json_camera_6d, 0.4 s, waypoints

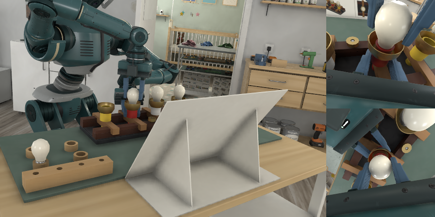R -107 -47 1117, -9 95 29, 98 14 -14, 43. L -114 17 1142, 18 65 -74, -97 -2 -26, 37. Base. Camera 444, 10 -95 -30
{"right": {"position": [-0.107, -0.047, 1.117], "rotation": [0.171, -0.275, 0.946, 0.981, 0.139, -0.137], "gripper": 0.043}, "left": {"position": [-0.114, 0.017, 1.142], "rotation": [0.180, -0.757, -0.628, -0.967, -0.019, -0.255], "gripper": 0.037}, "base": [0.000, 0.000, 0.000]}

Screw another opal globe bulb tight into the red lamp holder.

{"right": {"position": [-0.106, -0.048, 1.117], "rotation": [0.195, -0.273, 0.942, 0.977, 0.144, -0.160], "gripper": 0.057}, "left": {"position": [-0.114, 0.017, 1.142], "rotation": [0.188, -0.760, -0.622, -0.963, -0.019, -0.268], "gripper": 0.056}, "base": [0.001, 0.000, 0.000]}
